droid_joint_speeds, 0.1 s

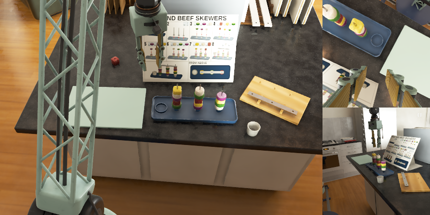R joints 10 28 109 -1 43 -30, 716 -123 191, -1 -2 -100, -37 93 -1, 49. Torso joints 163. Camera -220 -251 1018, 65 6 -76, 9 -100 -1

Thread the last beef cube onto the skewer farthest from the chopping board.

[-0.28, 0.15, -0.19, -0.01, 0.04, 0.01, 0.72, 0.000]
